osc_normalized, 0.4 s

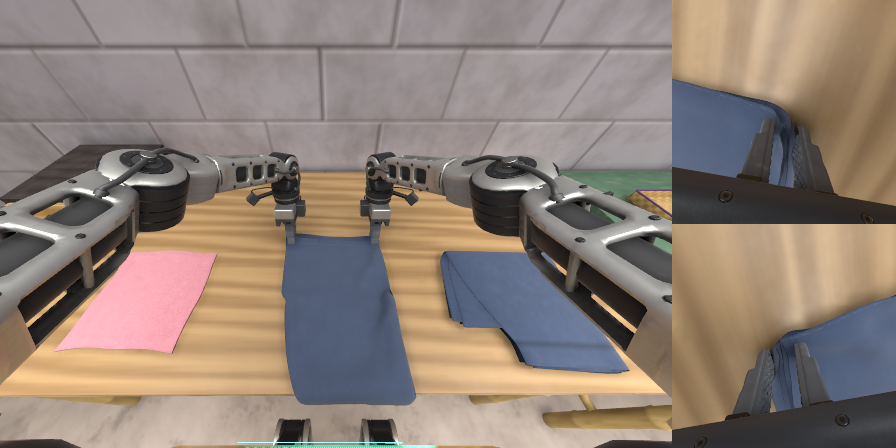R 524 -109 828, -25 0 -97, -97 -1 25, 22. L 524 127 829, -25 0 -97, 97 0 -25, 19. Base. Head 0 48. Camera 119 0 1335, 67 0 -74, 0 -100 0

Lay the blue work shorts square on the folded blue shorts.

[0.061, -0.001, 0.001, 0.000, -0.081, -0.001, 0.60, 0.060, 0.000, 0.000, 0.000, -0.082, -0.001, 0.60, 0.000, 0.000, 0.000, 0.000, 0.000]
